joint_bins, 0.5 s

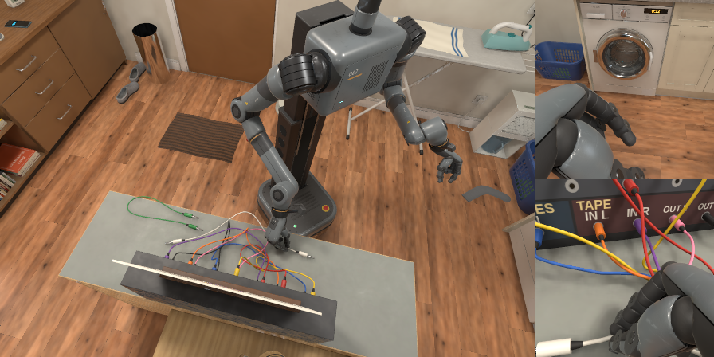R joints -39 21 -8 111 -21 -44 114, 356 -401 20, 48 23 -85, 23 -96 -14, 0, tips 17 39 125, 24 52 125, 6 45 63, -14 43 56. L joints -13 25 -26 125 -19 -80 115, 482 239 167, 48 -30 -83, -35 -93 14, 12, tips 17 -27 123, 25 -66 125, 6 -44 75, -13 -40 67. Torso joints 797. Base. Camera 594 -684 1076, -43 31 -85, 52 85 5

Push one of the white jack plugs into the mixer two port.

128 129 128 128 128 128 129 35 127 106 131 130 151 132 128 127 137 128 127 136 128 128 128 128 128 128 128 32 128 128 128 128 128 128 128 128 128 128 128 128 128 128 128 128
